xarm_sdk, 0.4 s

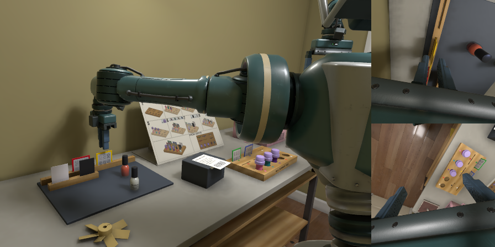R 411 -69 379, 0 0 -100, 0 100 0, 110. L 371 678 100, 1 0 -100, -66 -75 0, 18. Base. Camera -482 317 414, 97 8 -24, 9 -99 5
right.set_servo_cartesian([411.0, -68.6, 378.8, 180.0, 0.0, -180.0])
right.set_gripper_position(850)
left.set_servo_cartesian([370.9, 677.9, 99.6, -179.9, -0.5, -41.4])
left.set_gripper_position(142)
base.move(0.0, 0.0, 0.0)

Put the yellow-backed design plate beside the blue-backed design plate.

right.set_servo_cartesian([410.7, -68.4, 378.6, 180.0, 0.0, -180.0])
left.set_servo_cartesian([370.5, 677.8, 88.7, -179.7, -0.5, -41.4])
